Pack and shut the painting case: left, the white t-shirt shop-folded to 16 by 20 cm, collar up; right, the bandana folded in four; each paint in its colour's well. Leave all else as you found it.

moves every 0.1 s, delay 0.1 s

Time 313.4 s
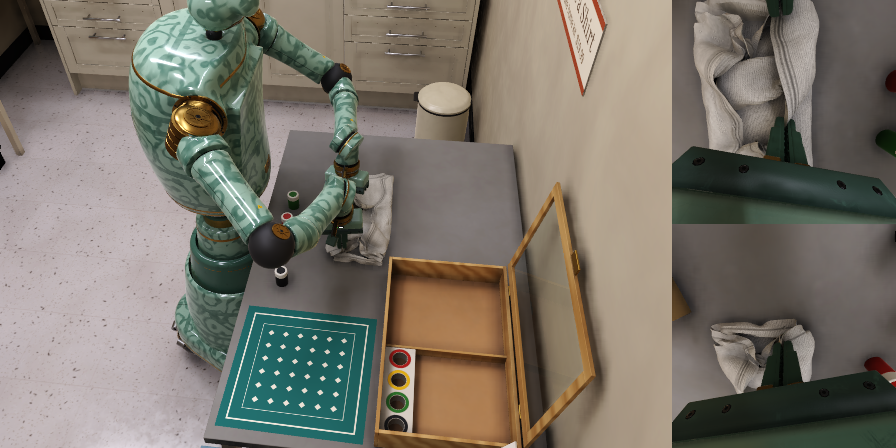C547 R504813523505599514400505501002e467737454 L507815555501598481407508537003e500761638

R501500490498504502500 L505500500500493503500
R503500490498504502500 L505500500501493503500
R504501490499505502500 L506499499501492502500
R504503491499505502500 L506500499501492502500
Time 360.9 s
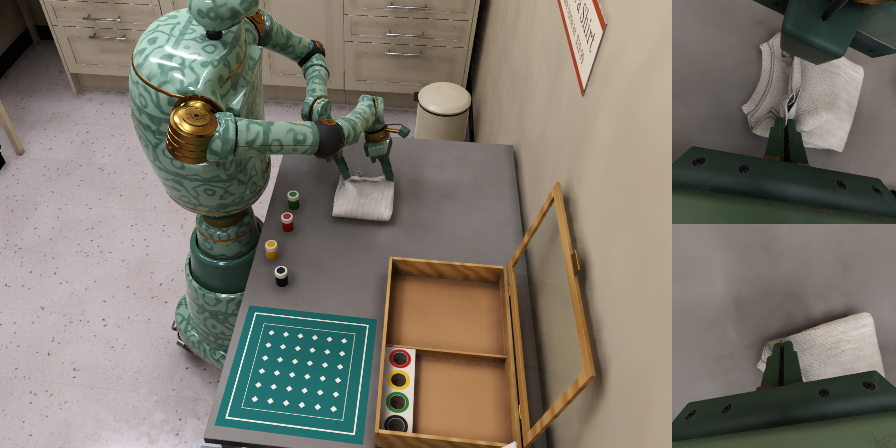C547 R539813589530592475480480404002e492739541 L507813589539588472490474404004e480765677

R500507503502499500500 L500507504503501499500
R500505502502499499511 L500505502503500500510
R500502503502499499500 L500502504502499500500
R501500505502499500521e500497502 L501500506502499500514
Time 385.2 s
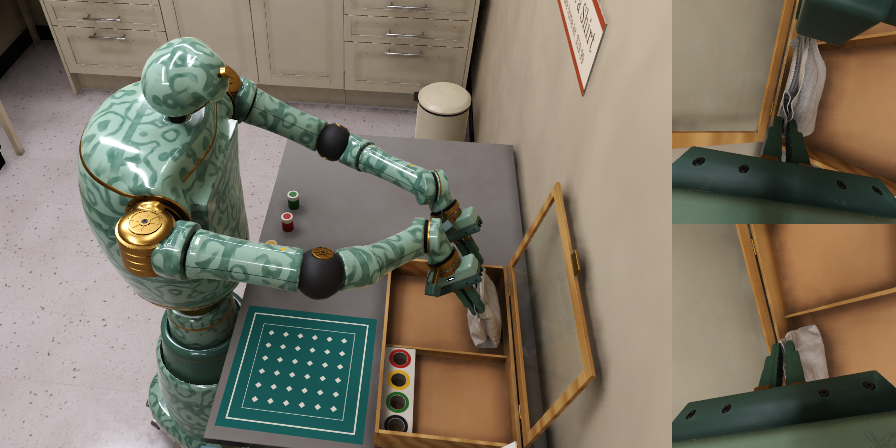C547 R576788452555577468421561511006e491725425 L580789482551574457421561511007e497752554

R476521503501500511500 L476520504502500511500
R477520503502500511500 L477520503502500511500
R477520503502500511500 L477521502501500511500
R478521503501500511500 L478521502501500511500
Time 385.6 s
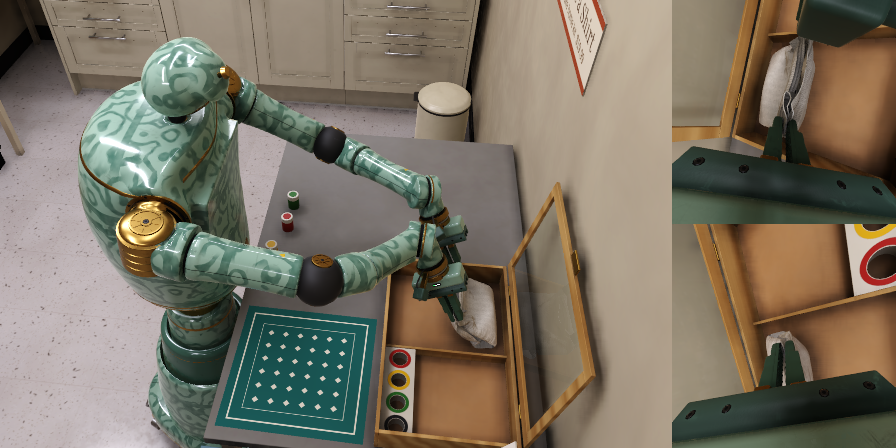C547 R566797453542586470412547512006e490728424 L570798484539583459412547512007e495756556

R480519503501500510500 L480520503501500511500
R482517503502500510500 L482518503502500510500
R485514501501500509500 L484514502502500509500
R487512501501501508500 L486511501501501508500
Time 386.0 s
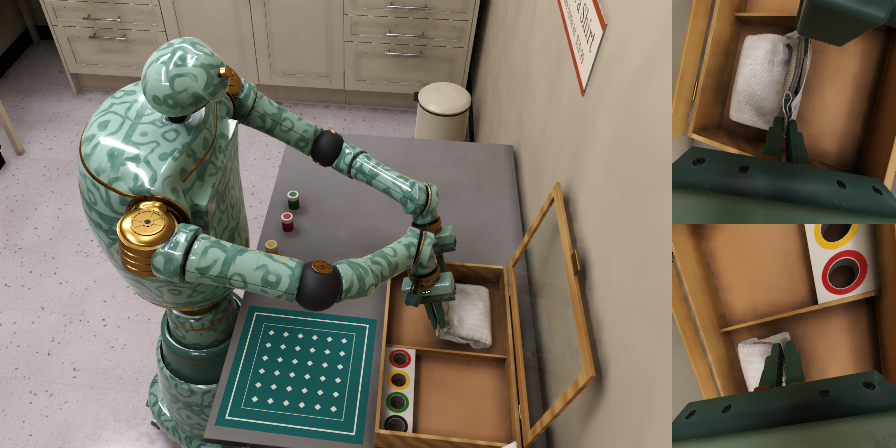C547 R557806454528592472406532512006e489732424 L561806485525588461406532512007e494759556

R488510501501501508500 L489510502501500508500
R490508502501500507500 L491509502501500507500
R492508502501500505500 L492508501501500505500
R493508501500500503500 L493508501501500503500
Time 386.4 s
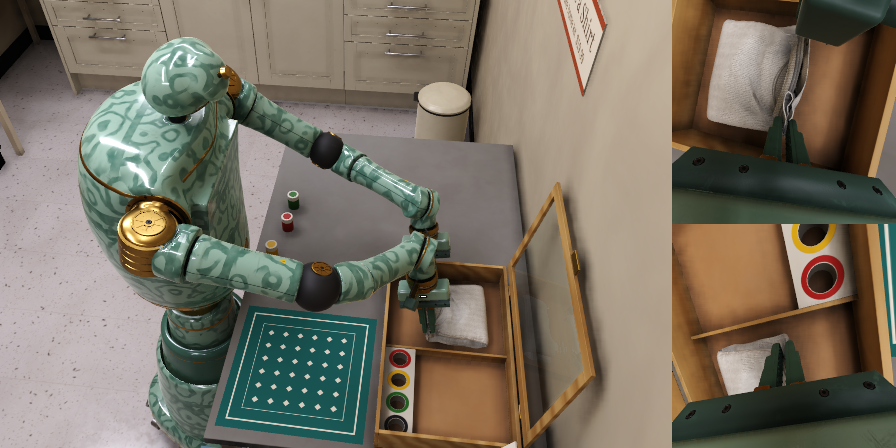C547 R552811455517595473403521513006e489735426 L556811486515591462403521513007e493759554

R495506500500500502500 L494507501500500502500
R496505500e500500501 L496506500500500502500
R498503500e501498501
L499500500
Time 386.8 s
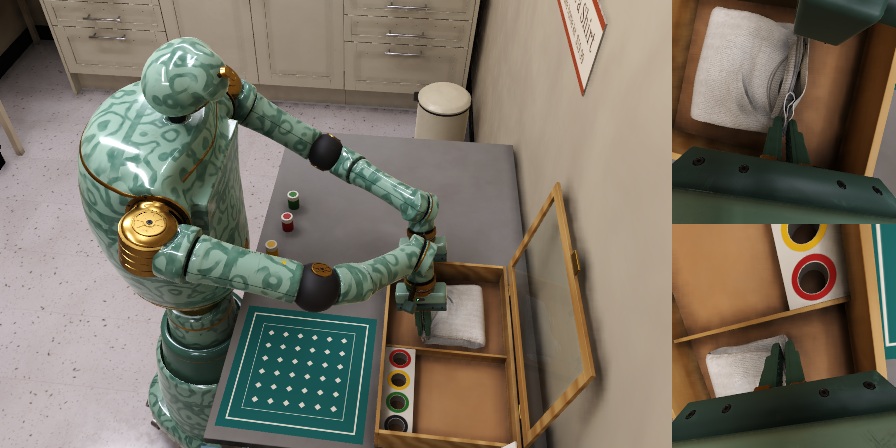C547 R550814455514596474402517513006e489736427 L554815486511592463402517513007e492760554

hold
hold
hold
R499500500
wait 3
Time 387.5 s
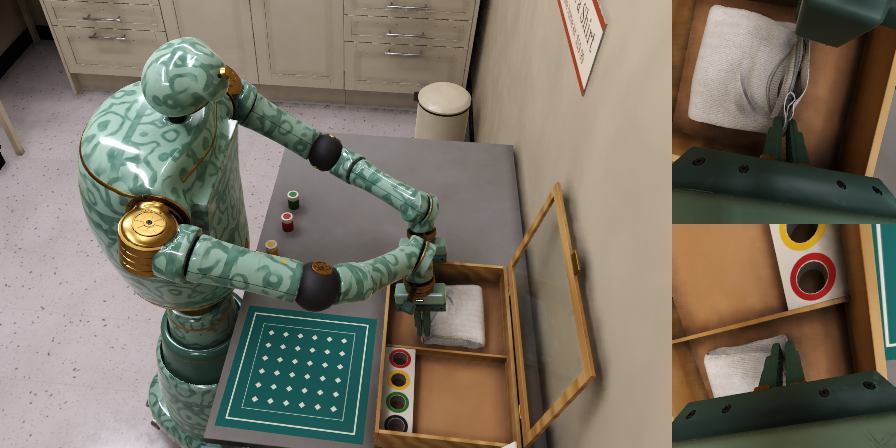C547 R550814455514596474402518513006e489736427 L554815486511592463402517513007e492760554

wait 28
R497501500500500501508 L498501501500500501507
R495502501500499502520 L496502501500500501519
R492502501500499503500 L493502501500500502500
R490500501501500503500 L490500501500500502500
R489498501502500503500 L488498502501500503500
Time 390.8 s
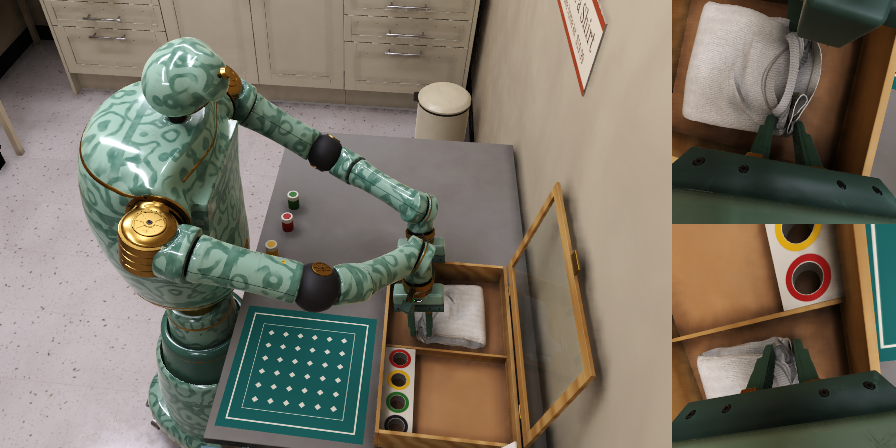C547 R548815455511596474402515512026e489736427 L552815486509592463402515513026e492761554

R488496502504500503497 L487497502503500504497
R487495502505500503500 L487496502504499503500
R488495501505500503500 L489495501504499502500
R490493501505499502500 L490493501504500502500
